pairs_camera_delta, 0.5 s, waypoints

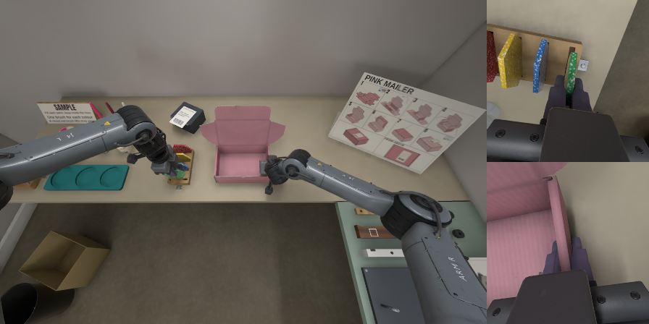R 111 9 818, -1 -11 99, 100 0 1, 13. L -273 36 720, 0 46 89, 0 89 -46, 12. Base. Head 0 62. Camera 753, 0 -47 -88

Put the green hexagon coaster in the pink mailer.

R: position x=+0 y=+0 z=+1 rotation rx=+0.1 ry=+0.1 rz=+0.0 grip=-6 | L: position x=+77 y=-35 z=-46 rotation rx=+9.5 ry=+0.0 rz=+0.0 grip=-12 | base forward=+0 left=+0 turn_left=+0.0
